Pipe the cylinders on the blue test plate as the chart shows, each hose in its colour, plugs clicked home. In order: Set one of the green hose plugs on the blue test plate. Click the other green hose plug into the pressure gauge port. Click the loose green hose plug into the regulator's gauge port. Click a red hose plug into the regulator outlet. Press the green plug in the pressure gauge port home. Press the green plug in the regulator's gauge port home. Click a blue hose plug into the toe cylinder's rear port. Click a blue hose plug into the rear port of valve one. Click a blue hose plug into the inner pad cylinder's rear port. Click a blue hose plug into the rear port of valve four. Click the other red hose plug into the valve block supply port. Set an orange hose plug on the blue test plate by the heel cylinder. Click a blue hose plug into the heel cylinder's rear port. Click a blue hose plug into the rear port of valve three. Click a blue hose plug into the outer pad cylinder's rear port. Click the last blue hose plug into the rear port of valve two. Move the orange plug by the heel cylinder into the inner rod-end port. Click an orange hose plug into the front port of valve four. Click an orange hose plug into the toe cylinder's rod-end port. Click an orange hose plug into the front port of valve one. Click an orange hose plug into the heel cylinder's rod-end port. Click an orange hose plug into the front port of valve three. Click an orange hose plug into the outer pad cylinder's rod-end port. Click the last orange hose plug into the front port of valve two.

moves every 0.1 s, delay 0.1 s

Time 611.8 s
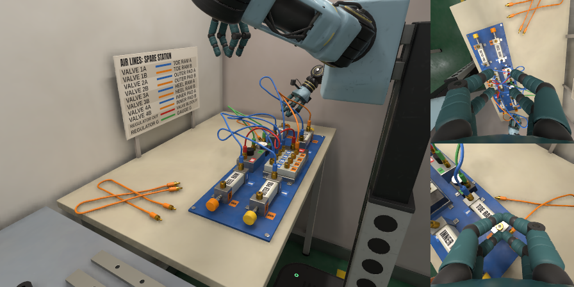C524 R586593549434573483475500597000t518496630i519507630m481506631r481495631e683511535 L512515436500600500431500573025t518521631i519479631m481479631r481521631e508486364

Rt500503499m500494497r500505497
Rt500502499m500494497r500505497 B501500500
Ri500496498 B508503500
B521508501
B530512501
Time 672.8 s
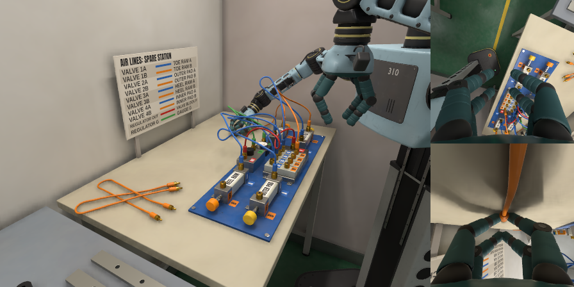C524 R525618554433561459552500414007t518491629i519515631m481505630r481496630e620538559 L565542376500600500402500520025t518521631i519479631m481479631r481521631e602512315

R501495501
R501491501
R501486500t501526483i500455465m500463466r500537466
R501484499t501521488i500461474m500468475r500532475
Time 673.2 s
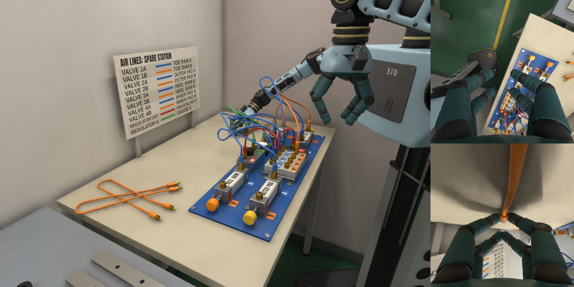C524 R525617554433562459552500414007t518491629i519515631m481505630r481496630e622537559 L564542377500600500402500520025t518521631i519479631m481479631r481521631e602512315

R501485499t500516493i500468482m500475483r500525483
Rt500512495i500473487m500480488r500520488
hold
Rt500514494i500474487r500520487
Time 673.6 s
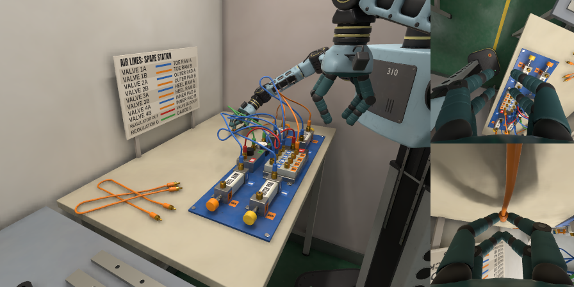C524 R525613554432562460552500414008t519490630i519514631m481505630r481495630e624537559 L564542377500600500402500520025t518521631i519479631m481479631r481521631e602512315

hold
hold
hold
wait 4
R501495500
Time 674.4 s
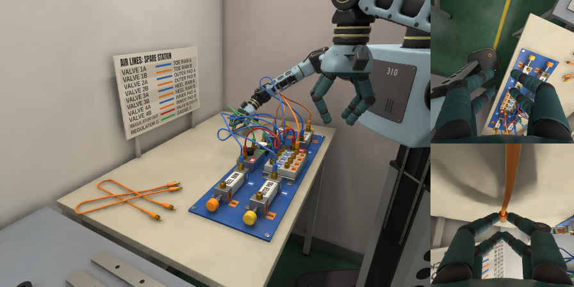C524 R525613554432562460552500414008t519489631i519514631m481505630r481495630e624537559 L564542377500600500402500520025t518521631i519479631m481479631r481521631e602512315

R501489499500499499500
R498473496502495497500
R494455493504491494500
R490440489509483488500
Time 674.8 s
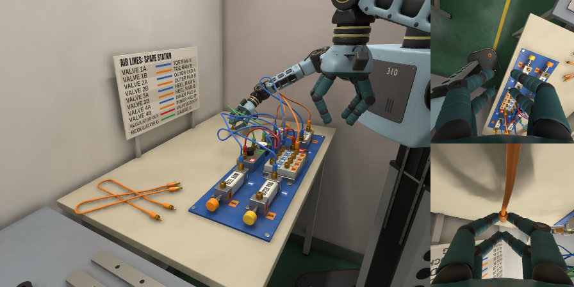C524 R525608554435563458554500416008t519489631i519514631m481505630r481495630e625536559 L564542377500600500402500520025t518521631i519479631m481479631r481521631e602512315

R487432489515477482500t500518491i500470483m500476484r500525484
R487430488521473479500t500521488i500466478m500471479r500529479
R487431488524471479500t500524486i500462474m500468475r500533475
R488432486526469481500t500527483i500459469m500465470r500536470
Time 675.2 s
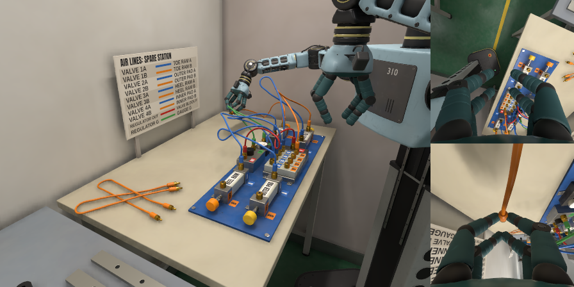C524 R521587550459580456574501433008t519490630i519514631m481505630r481495630e620534559 L564542377500600500402500520025t518521631i519479631m481479631r481521631e602512315

R490433482527467483500t500529481i500456464m500462466r500539465
R493436472527465486500t500530480i500454461m500461463r500540462
R496440461526463490500m500461464
R499450448520461494500
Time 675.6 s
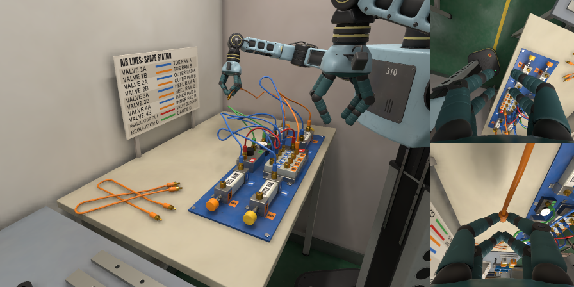C524 R518566544489596473594501465007t519490630i519513631m481504629r481495630e601531555 L564542377500600500402500520025t518521631i519479631m481479631r481521631e602512315

R502461437513459497500
R505476429507458499500
R507487425503458499500e474491482
R509495422501459499500e476493482
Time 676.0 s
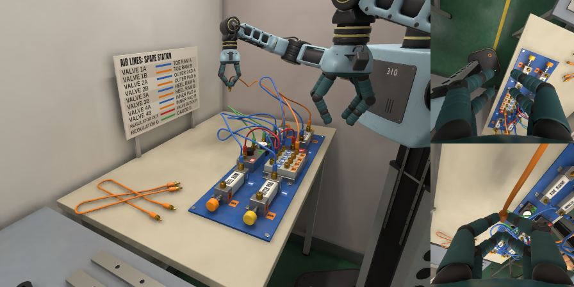C524 R518554524501599486599501510007t519490630i519513631m481504629r481495630e589527549 L564542377500600500402500520025t518521631i519479631m481479631r481521631e603512315

R510498420500460500500e475493480
R513499418502463501500
R517500418504466503500
R526501418508472506500
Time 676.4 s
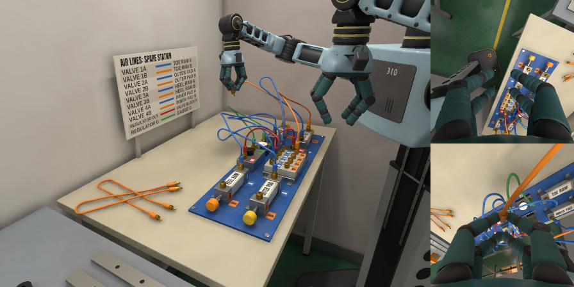C524 R521554499506599491586500551007t519491630i519514631m481504629r481495630e581524543 L564542377500600500402500520025t518521631i519479631m481479631r481521631e603512315

R537502419512479509500
R549503423515487513500e482479474
R559504428516493515500e484468469
R567504434517497517500e488451461
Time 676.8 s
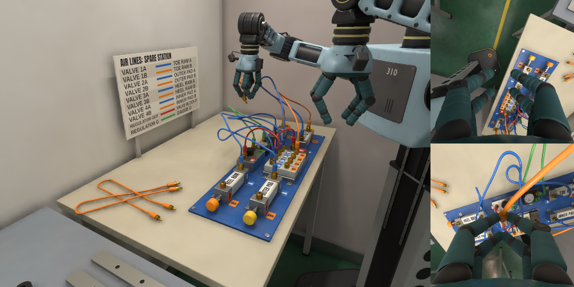C524 R533554473495600506572500569007t519491630i519514631m481504629r481495630e574521534 L564542377500600500402500520025t518521631i519479631m481479631r481521631e603512315

R572506440517499517500e490442447
R573508444518500517500e492439430
R572514446518500517500e498439412
R567528450517500516500e501454398
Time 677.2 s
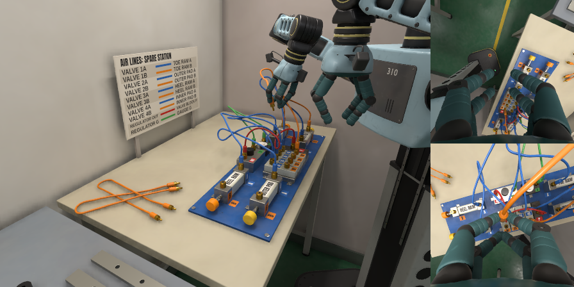C524 R555556453475593525571500570007t519491630i519514631m481504629r481495630e570504519 L564542377500600500402500520025t518521631i519479631m481479631r481521631e602512315

R560544456516501515500t500529482r500540463e503475392
R545564469513501512500
R528578484510500509500
R507582502
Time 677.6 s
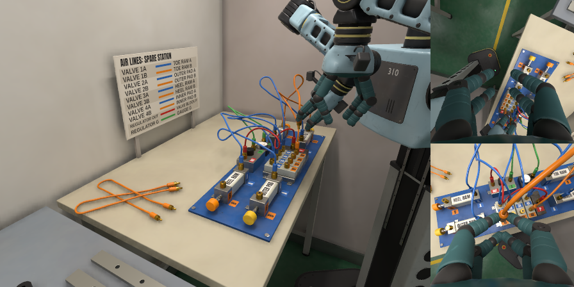C524 R572571439460582542572500570007t519491630i519514631m481504629r481495630e570493485 L565542376500600500402500520025t518521631i519479631m481479631r481521631e602512315

R491576516502499503500e486535476
R482553524e486526501
R481530525e489514514
R485513520e493504517
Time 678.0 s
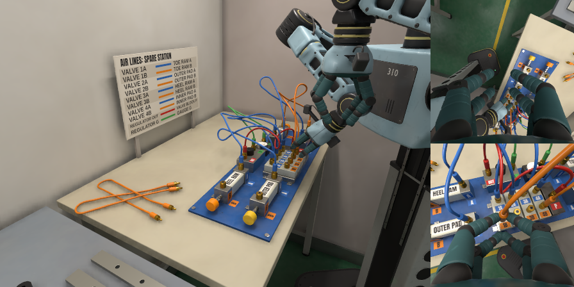C524 R569593443456578544571500570007t519491630i519513631m481504629r481495630e566503472 L564542376500600500402500520025t518521631i519479631m481479631r481521631e602512316

R491504513e497500512
Re499499506
R499500503t500524486i501458468m500466472r500535471
Rt500519491i501464477m500472480r500529479
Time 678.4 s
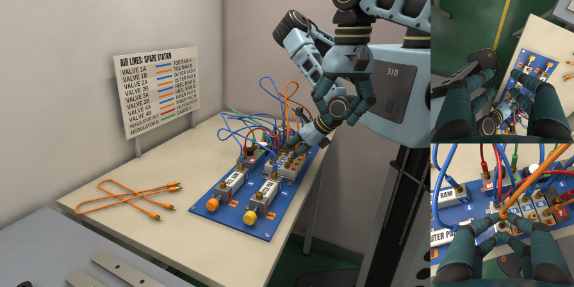C524 R566595447456579544571500570007t519491630i519513631m481504629r481495630e565504476 L564542376500600500402500520025t518521631i519479631m481479631r481521631e603512315

Rt500513494i501472484m500479487r500522486
Rt500512495i501473485m500481488r500520488
Ri501473485
Ri501473485
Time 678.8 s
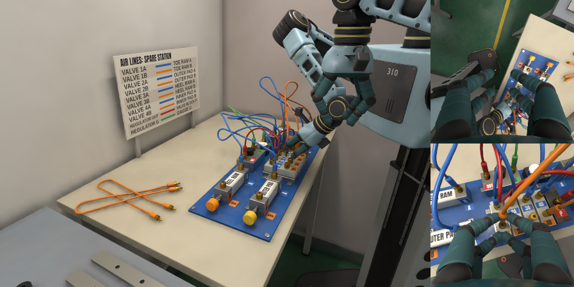C524 R566595447456579544571500570008t519489630i519514631m481505630r481495630e565504476 L564542376500600500402500520025t518521631i519479631m481479631r481521631e603512315

Rt500514494i501474486
R501500502i501474486
Ri501474486
R501500503i501473485
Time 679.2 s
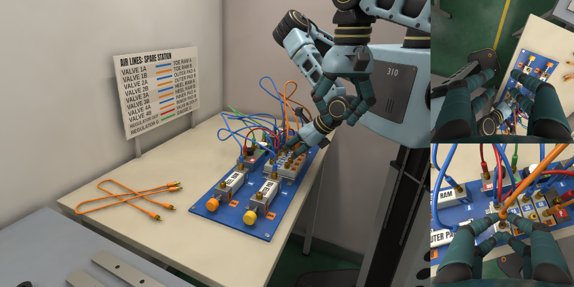C524 R566595447456579544571500570008t519489630i519514631m481505630r481495630e565504476 L564542376500600500402500520025t518521631i519479631m481479631r481521631e603512315

Ri501473485
Ri501473485
Ri501474486
Ri501474486
Ri501473485
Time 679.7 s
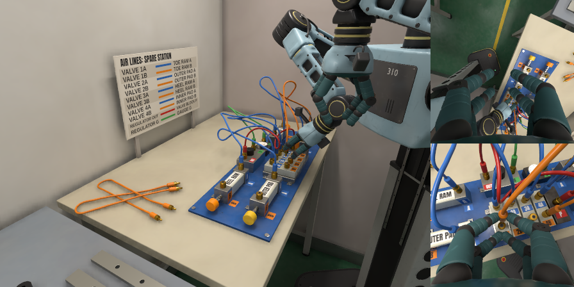C524 R566595447456579544571500570008t519489631i519514631m481505630r481495630e565504477 L564542376500600500402500520025t518521631i519479631m481479631r481521631e603512315

R501500500i502473485
R502504499502500500500i502473485
R504508497504500500500i502473485
R505512495505500501500i502473485
R506513494505500501500t499514494i502473485
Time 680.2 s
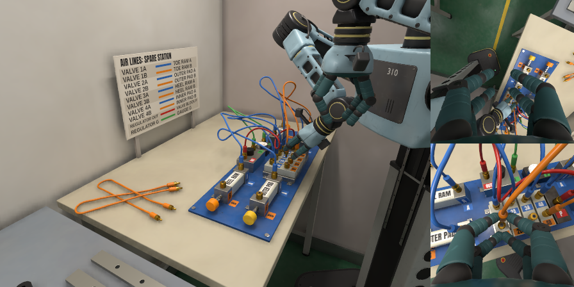C524 R566597447457578545571499570008t519489631i519514631m481505630r481495630e565505475 L564542376500600500402500520025t518521631i519479631m481479631r481521631e603512315

R505511496504500501500i502473485
R503507499i502474485
R501505501t500514494i502474486
R501504501i502474486
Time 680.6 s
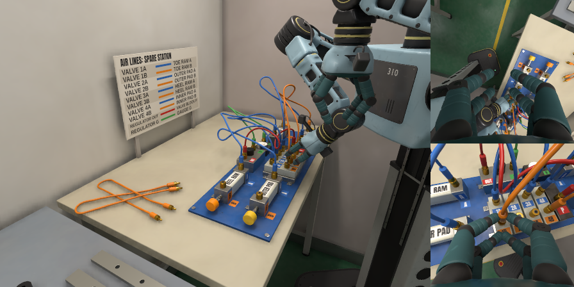C524 R567600445456575549571496570008t518489631i519513631m481505630r481495630e565509469 L564542376500600500402500520025t518521631i519479631m481479631r481521631e602512315

R501504501i502474486
R501504501i502474486
Ri502474486
R501502501t500516493i502472484m500478486r500523486
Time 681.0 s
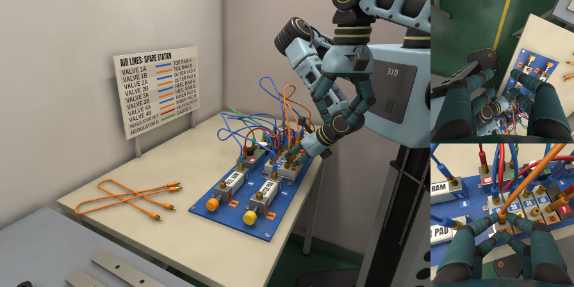C524 R567602445456575549571496570008t518489631i519513631m481505630r481495630e565509468 L564542376500600500402500520025t518521631i519479631m481479631r481521631e602512315

Rt500519491i502467480m500473482r500527482
Rt500522488i501464475m500470478r500531477
Rt500525485i501460470m500466473r500534472
Rt500528483i501458466m500463468r500537468
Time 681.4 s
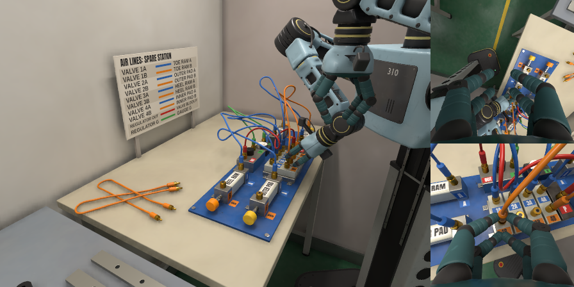C524 R567602445456575549571496570007t519489631i519513631m481505630r481495630e565510468 L564542376500600500402500520025t518521631i519479631m481479631r481521631e602512315

R501501501t500530481i501455461m500461464r500540463
R501502501i501455461
R501503501i501455461
R501504501t499529481i501455461
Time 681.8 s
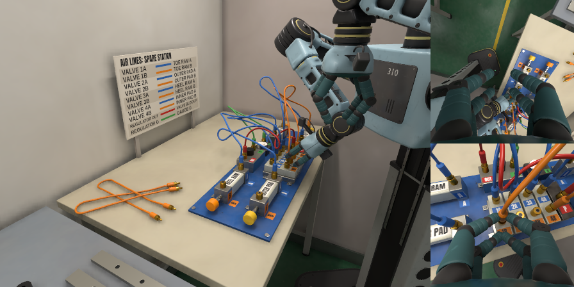C524 R567602445456575549571496570006t519490630i519513630m481505629r481496630e565510468 L564542376500600500402500520025t518521631i519479631m481479631r481521631e602512315

R501505502i501455461
Ri501455461
R500504502t500529482i501455461
Ri501455460
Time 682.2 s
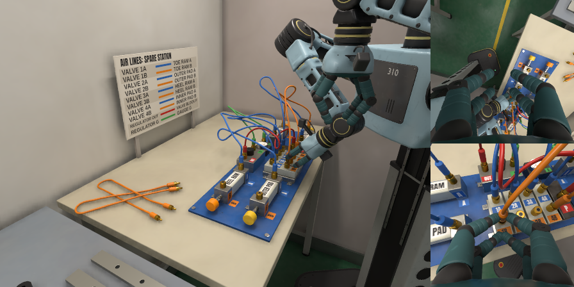C524 R567603445455575550571496570006t518490630i519513631m481505629r481496630e565510467 L564542376500600500402500520025t518521631i519479631m481479631r481521631e602512315

Ri501455460
Ri501455460
Ri501455460
Ri501455460
Rt500524487i501461471m500466473r500534473
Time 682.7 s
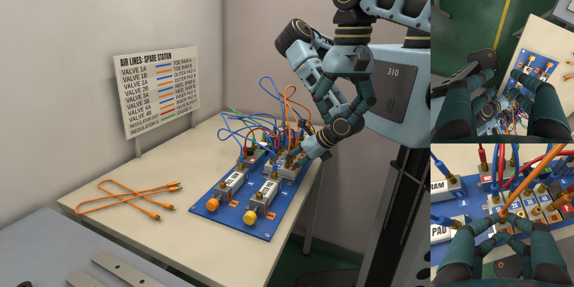C524 R567603445455574550571496570006t519490630i519513631m481505629r481496630e565511467 L564542376500600500402500520025t518521631i519479631m481479631r481521631e602512315

Rt500510496i501483492m500485492r500515492
R501501501t500499500i500501500m500501500r500499500
Rt500497500i500503500m500503500r500497500
R501500501t500495500i500504500m500505500r500496500
R500498503497500500500t500492500i500506500m500509500r500490500
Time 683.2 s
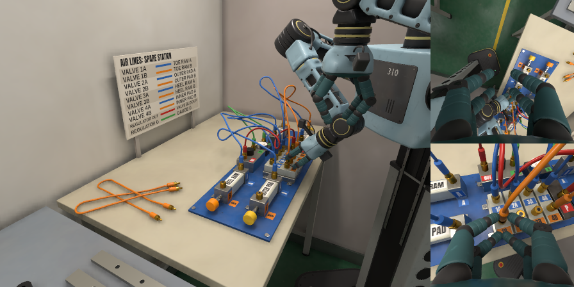C524 R567603445456575549571496570012t519488630i519516631m481507630r481493630e565511467 L564542376500600500402500520025t518521631i519479631m481479631r481521631e602512315

R499496504495500501500t500494501i500506500m500509501
R500496504i500501500m500508501r500492501
Rr500495501
hold
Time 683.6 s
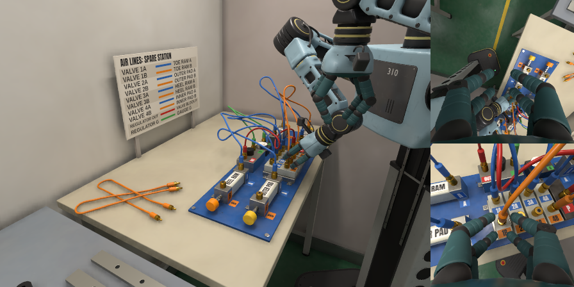C524 R567602446455576546571499570023t519481631i519521631m481516631r481484631e564509470 L564542376500600500402500520025t518521631i519479631m481479631r481521631e602512315

hold
R500499502t500504500i500496500m500496500r500505500
R500499503499500500500i500496500
Rt500505500i500496500
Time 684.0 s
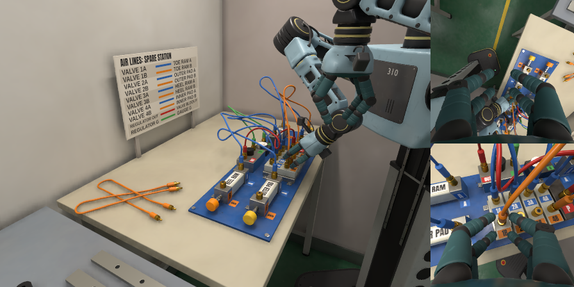C524 R567602446455576546571499570019t519483631i519518631m481516631r481484631e564509470 L564542376500600500402500520025t518521631i519479631m481479631r481521631e603512315

Rt500505500i500496500m500496500r500505500
Rt500505500i500496500m500496500r500505500
Rt500499500i500500501m500496500r500505500
Rt500499500m500496501r500505500
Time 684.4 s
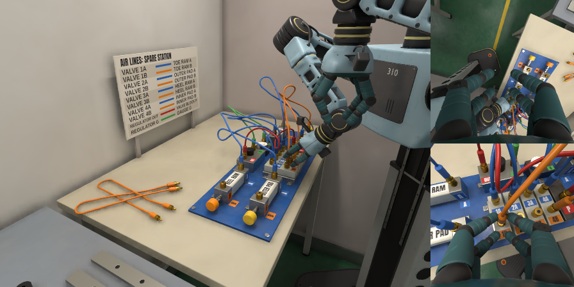C524 R567602446455577546571500570012t519487632i519515631m481511631r481490631e564509471 L564542376500600500402500520025t518521631i519479631m481479631r481521631e602512315

Ri500500499m500496500r500505500
Ri500500499m500496500r500504500
Rt500502499i500496498m500499499r500501499
Rt500514494i500478490m500481490r500519489
